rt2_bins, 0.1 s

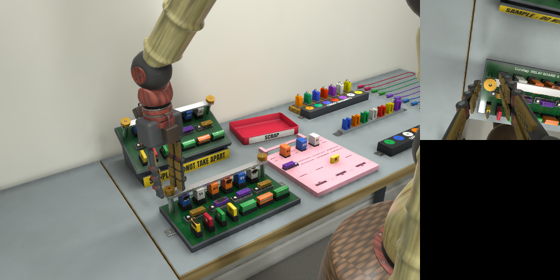R 528 229 98, -1 -1 -100, 20 -98 1, 38. Base. Camera -160 514 589, 77 -45 -46, -53 -84 -6

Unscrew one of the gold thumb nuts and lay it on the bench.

0 129 128 129 128 127 90 181 128 128 128
